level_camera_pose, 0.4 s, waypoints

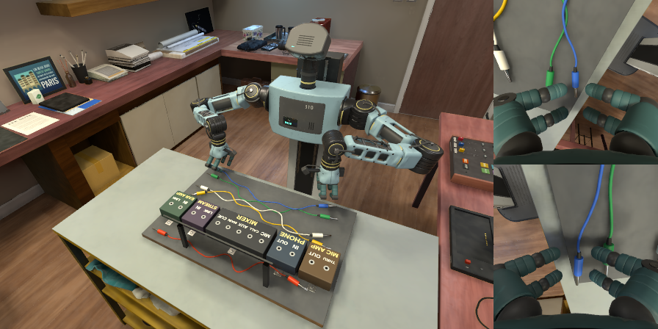R -140 742 946, 0 100 0, -61 0 -79, 36, tips 19 -26 110, 19 27 112, -19 26 111, -19 -27 111. L 253 696 714, 1 100 0, 8 0 100, 20, tips 19 19 109, 19 -18 108, -19 -18 108, -19 18 108. Base. Camera 777, -3 61 79, 100 4 0
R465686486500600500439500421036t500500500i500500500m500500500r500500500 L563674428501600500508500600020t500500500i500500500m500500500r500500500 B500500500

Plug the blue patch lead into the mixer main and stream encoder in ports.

R464692485500600500435500424022t500506498i500493497m500493497r500507497 L558690429500600500508500600022t500501501i500499501m500499501r500501501
